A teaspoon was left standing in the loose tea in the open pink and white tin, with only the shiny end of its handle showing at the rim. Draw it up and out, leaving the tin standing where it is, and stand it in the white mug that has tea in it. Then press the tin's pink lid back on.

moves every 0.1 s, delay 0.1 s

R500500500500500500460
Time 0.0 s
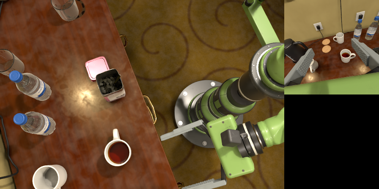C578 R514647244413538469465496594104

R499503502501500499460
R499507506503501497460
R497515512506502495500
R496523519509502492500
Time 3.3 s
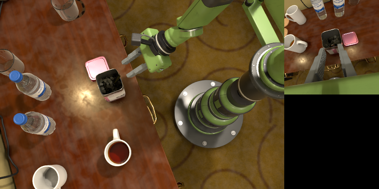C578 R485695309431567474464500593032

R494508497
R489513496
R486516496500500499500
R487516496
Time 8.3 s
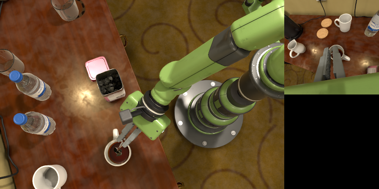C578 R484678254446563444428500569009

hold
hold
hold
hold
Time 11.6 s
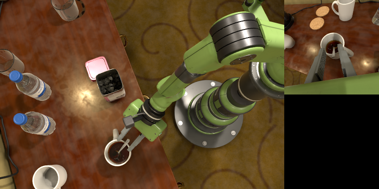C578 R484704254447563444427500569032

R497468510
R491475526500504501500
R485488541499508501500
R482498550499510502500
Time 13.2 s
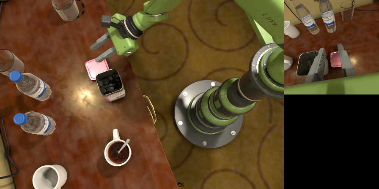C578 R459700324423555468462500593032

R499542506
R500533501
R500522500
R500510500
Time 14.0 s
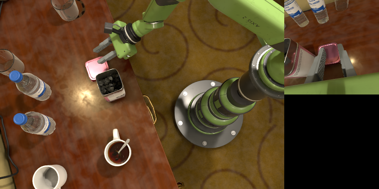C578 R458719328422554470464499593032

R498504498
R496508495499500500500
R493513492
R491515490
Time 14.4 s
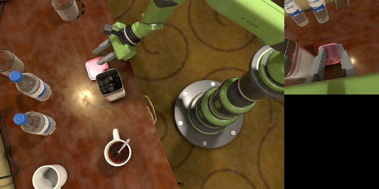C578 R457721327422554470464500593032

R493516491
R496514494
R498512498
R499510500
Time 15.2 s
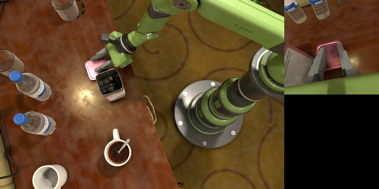C578 R454729323421554469464500593031

R496504514
R496504515
R497504511
R499503507
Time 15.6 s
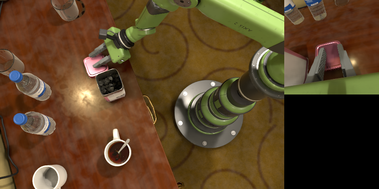C578 R452729328421553469463500593031

R502498504
R505492503
R515486501
R524484501
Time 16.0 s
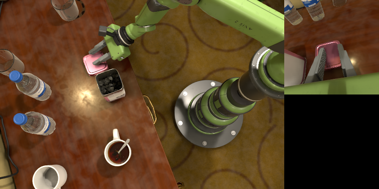C578 R453727330422554470464500593032

R524486501
R517490501
R509495500
hold
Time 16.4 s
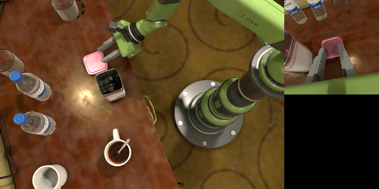C578 R461722330422554470464500593032

hold
hold
R500500500500500500540
R500500500500500500540
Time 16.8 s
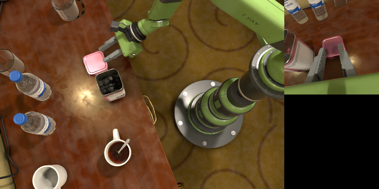C578 R462722330422554470464500593032

R500500500500500500540
R500500500500500500540
R500500500500500500540
hold
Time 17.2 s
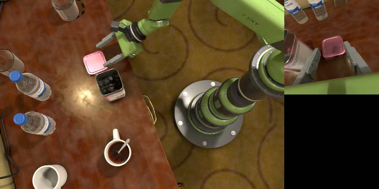C578 R462722330422554470464500593070

hold
hold
R498502499
R495505498
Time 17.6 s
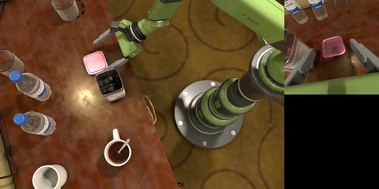C578 R462722330422554470464500593096

R490509496500499500500
R487513495
R486515494500499500500
R488514495
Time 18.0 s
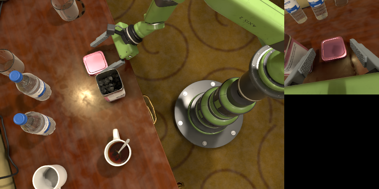C578 R458725329422554469463500593096

R490512496
R492510497
R495507498
hold
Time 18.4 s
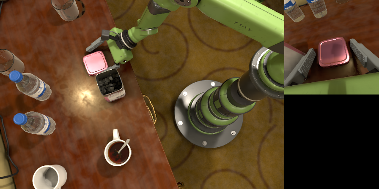C578 R454730327422554468463500593096

R500501500
hold
hold
R500500500500500500474
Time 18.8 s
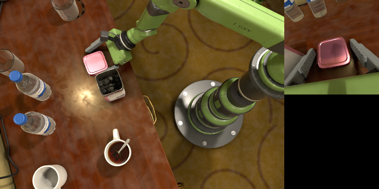C578 R453731326422554469463500593096

hold
hold
hold
hold
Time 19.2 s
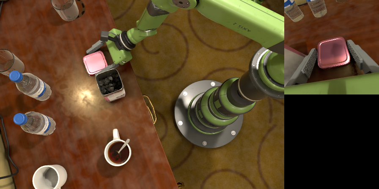C578 R453731326422554469463500593081

hold
hold
hold
R499494501
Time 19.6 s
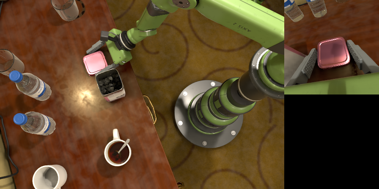C578 R453731326422554469463500593081

R498486502
R498474503
R498464503
R499457503
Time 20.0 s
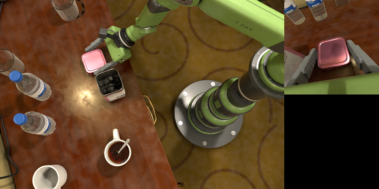C578 R453725327422554469463500593081

R500453501
R501451499
R503455494
R511470480
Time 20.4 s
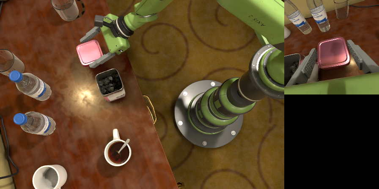C578 R453706328422554469463500593081

R519486467
R522497462500501500500
R520502466
R515503473
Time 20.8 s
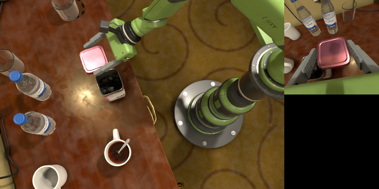C578 R459698317422554470464500593081

R510501482
R505500491
hold
hold
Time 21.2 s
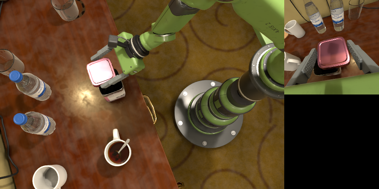C578 R464699309422554470464500593081

hold
R504501495
R509502490
R512503487500501501500
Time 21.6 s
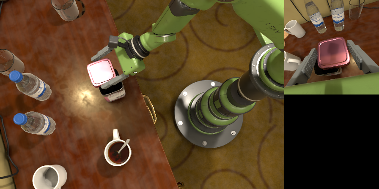C578 R465699308422554469464500593081

R512505487
R508507491
R503509496
R500508499
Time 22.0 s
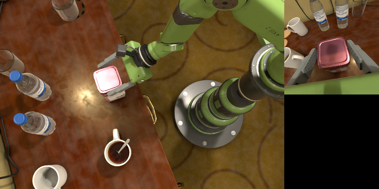C578 R469701303421554470465500594081

R500506500
R500505500
R500505500
R500506500
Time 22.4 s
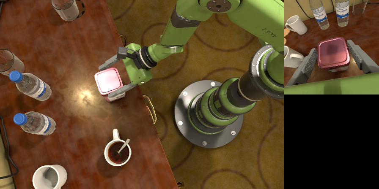C578 R469704303421554470465500594081

R500507500
R500508500
R500508500
R500509500
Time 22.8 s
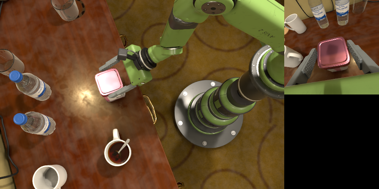C578 R469706303421553470465500594081

R500511500
R500511500500500498500
hold
hold
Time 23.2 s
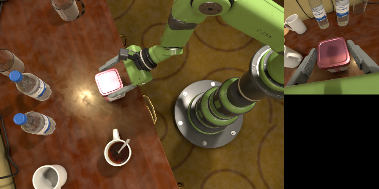C578 R469707303420552470464500593081

R500506500501500497523
R500502500
R500500499
R500497499
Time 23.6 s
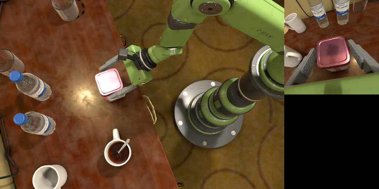C578 R469707303421554470464500593091

R500494500500500500500
R500488500
R501479501
R503471501
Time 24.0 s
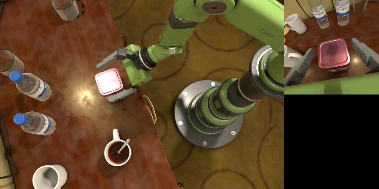C578 R469705303421554470464500593104

R509465504
R515463506
R519466507
R518472507
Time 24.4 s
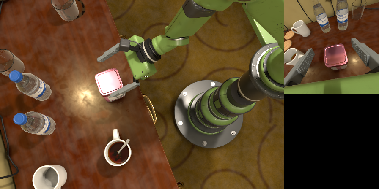C578 R473691304421554470464500593104

R514480506
R509487503
R505494501
hold
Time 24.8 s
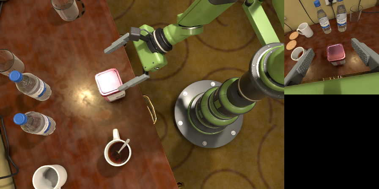C578 R479682306421554470464500593104

hold
hold
hold
hold
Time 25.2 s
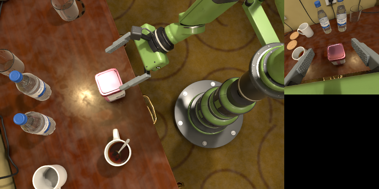C578 R479682306421554470464500593104

hold
hold
hold
hold
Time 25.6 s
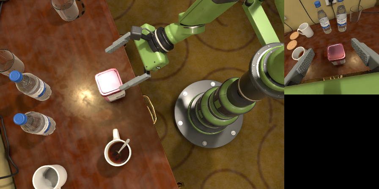C578 R479682306421554470464500593104

hold
hold
hold
hold
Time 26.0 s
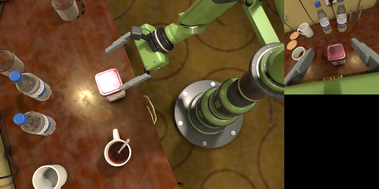C578 R479682306421554470464500593104

hold
hold
hold
hold
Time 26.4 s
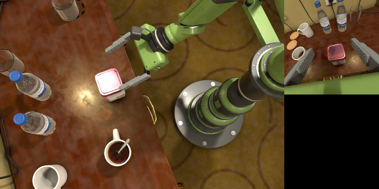C578 R479682306421554470464500593104

done
